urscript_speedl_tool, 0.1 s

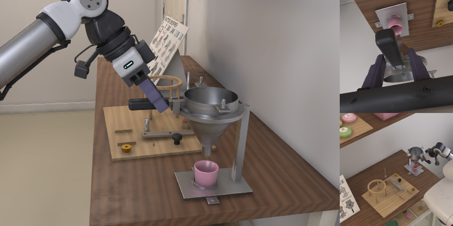R -16 223 605, 56 82 11, -19 0 98, 40. Camera 429, 1 38 93, 100 -2 0

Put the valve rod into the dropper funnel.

speedl(in_tool([-0.065, 0.062, -0.072, 0.00, 0.00, 0.00]), a=5)
rq_move(163)
